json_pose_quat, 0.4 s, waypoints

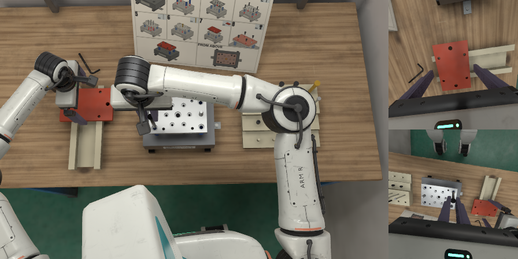R 442 33 249, 0 -1 -100, 10 100 -1, 15. L 573 255 64, 0 0 -100, -100 10 0, 128. Base. Camera 178 -46 1104, 25 -3 -97, -12 -99 1
{"right": {"position": [0.442, 0.033, 0.249], "rotation": [0.001, -0.050, -0.999, 0.003], "gripper": 0.015}, "left": {"position": [0.573, 0.255, 0.064], "rotation": [0.001, -0.672, 0.740, -0.002], "gripper": 0.128}, "base": [0.000, 0.000, 0.000]}

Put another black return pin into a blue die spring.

{"right": {"position": [0.441, 0.034, 0.197], "rotation": [0.001, -0.049, -0.999, 0.001], "gripper": 0.012}}
